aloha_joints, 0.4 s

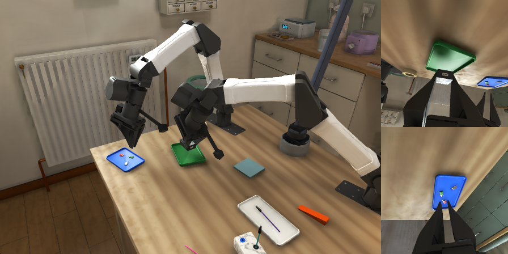R joints -7 18 99 42 96 54, 470 -330 59, 34 -14 -93, 84 48 24, 14. L joints 58 52 48 51 65 -35, 319 -204 56, -12 -59 -79, 98 -18 -2, 34. Camera 856 426 617, -56 -66 -51, -76 65 0
[1.012, 0.911, 0.838, 0.888, 1.140, -0.618, 0.46, -0.121, 0.310, 1.734, 0.729, 1.667, 0.951, 0.19]

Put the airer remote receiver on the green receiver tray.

[1.014, 0.916, 0.892, 0.824, 1.141, -0.621, 0.32, -0.158, 0.332, 1.492, 0.931, 1.650, 0.916, 0.40]
